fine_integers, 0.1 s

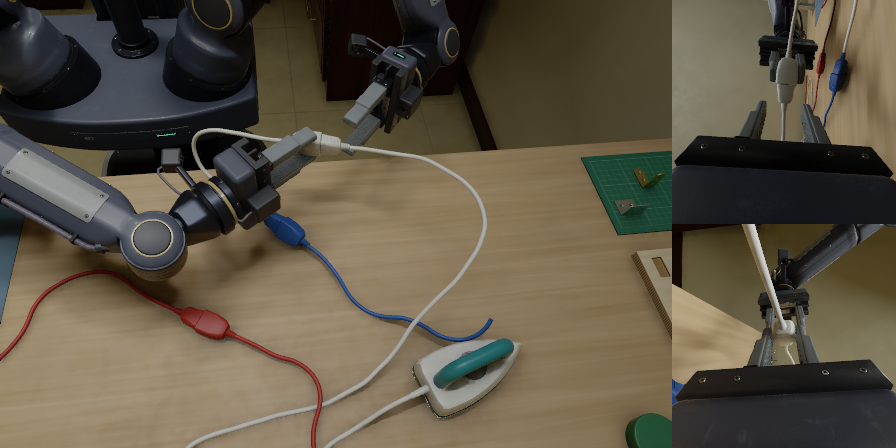R 408 299 905, -58 81 0, 0 0 100, 29. L 388 364 906, 75 -66 1, 1 0 -100, 45. Camera 816 260 1400, -50 11 -86, 13 99 5
40771,29868,90515,5957,-18656,-18640,2915,38793,36435,90610,-7709,17089,-17195,4491

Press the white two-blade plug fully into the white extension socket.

40940,29701,90167,6616,-19307,-18473,0,37580,38288,90623,-8241,17623,-16966,4491
